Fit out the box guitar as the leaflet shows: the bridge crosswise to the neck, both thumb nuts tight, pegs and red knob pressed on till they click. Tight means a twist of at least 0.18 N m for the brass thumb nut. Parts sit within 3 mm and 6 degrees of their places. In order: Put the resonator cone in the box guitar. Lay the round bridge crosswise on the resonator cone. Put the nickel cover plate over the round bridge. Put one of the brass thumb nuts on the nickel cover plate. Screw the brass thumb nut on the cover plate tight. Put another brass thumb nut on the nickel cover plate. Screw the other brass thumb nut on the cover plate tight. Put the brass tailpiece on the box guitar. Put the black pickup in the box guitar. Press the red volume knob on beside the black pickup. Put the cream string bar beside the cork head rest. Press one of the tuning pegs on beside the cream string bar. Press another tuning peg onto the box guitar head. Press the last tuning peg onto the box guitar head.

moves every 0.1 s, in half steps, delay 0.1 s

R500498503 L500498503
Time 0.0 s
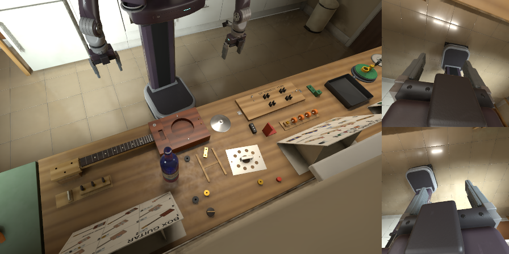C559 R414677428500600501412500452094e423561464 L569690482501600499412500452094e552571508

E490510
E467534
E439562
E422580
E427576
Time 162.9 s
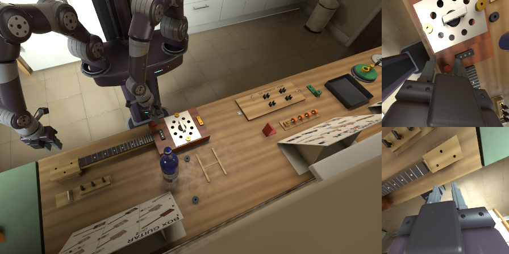C559 R371697335500600501401501485032e385582376 L475706384531595496484501401046e471594420

R526536375497476501500 L617456536507522509500
R525538379496478499500 L614458537508520507500
R522548386496478499500 L615460540510520508500
R519558398496480500500 L615462540507522509500
R514562428496484500500 L613466547507522509500
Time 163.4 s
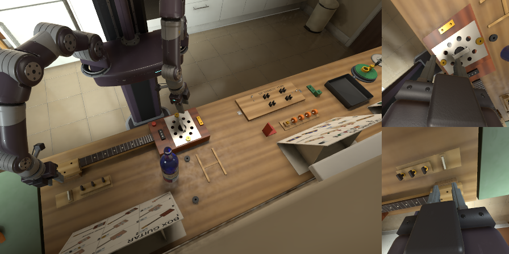C559 R377709304500600502406501465032e388602356 L505695393521598497465505407046e490581430

R511562455496490500500 L613472558505522508500
R504548478 L607480568505522508500
R503534493 L606486577505522508500
R501518498 L599494583505522508500
L594502589505522508500
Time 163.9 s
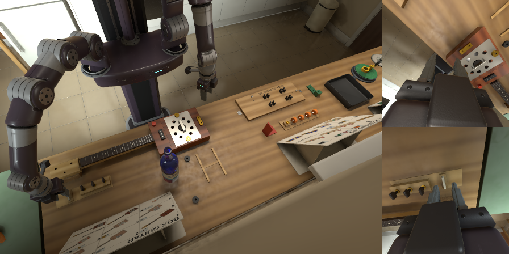C559 R378722295500600501408500460032e389620348 L533690409511599498446504416046e506572437

R500500500 L593504593505522508500
L593504593505522508500
L588504589503520508500
L582504583503518508500
L568502569503512503500
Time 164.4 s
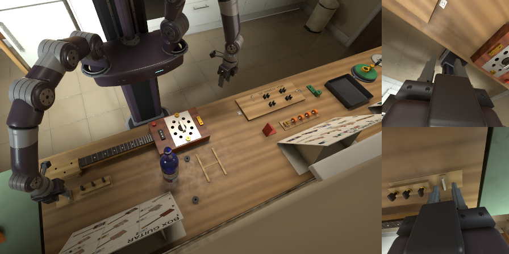C559 R379722295500600500408500460032e389621348 L556691432501600499431500428046e523573445

L552502554
L530500533
hold
hold
hold
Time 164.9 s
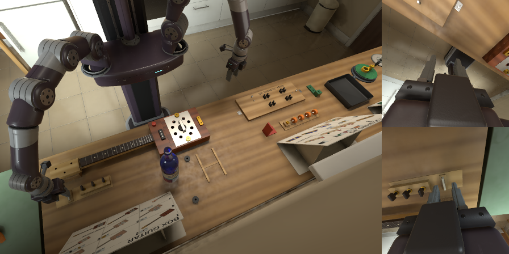C559 R379722295500600500408500460032e389621348 L565692441500600500428500430046e530576450

hold
R502520511
R503540520
R504544519
R502532507500502500500
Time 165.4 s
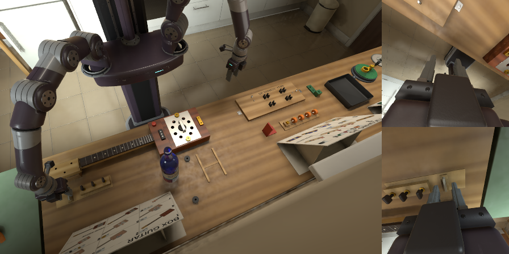C559 R379728297500600500408500460032e389623348 L565692441500600500428500430046e530575450

R499516502
R499504502
hold
hold
R499498502500500500468
hold
